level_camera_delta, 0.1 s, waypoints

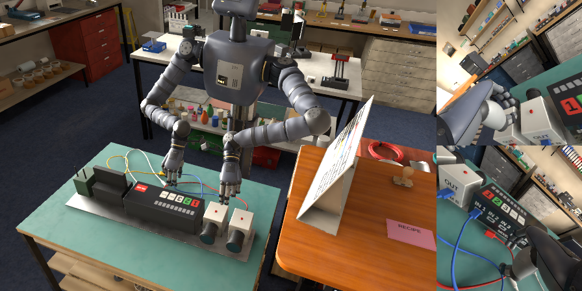R -145 899 935, 0 100 0, -33 0 -94, 38, tips 15 20 124, 24 73 125, 6 73 126, -10 40 66, -21 39 59. L 53 819 754, -2 94 -34, 6 34 94, 16, tips 15 -32 124, 24 -62 125, 6 -63 125, -10 -40 66, -21 -39 60. Base. Camera 979, 2 60 80, 100 -4 0

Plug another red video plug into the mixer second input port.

R498520493500498501501t500500500i500500499m500501499r500500500l499500500 L500501500500500500501t500500500i500500500m500501499r500501500l500500500 B500500500
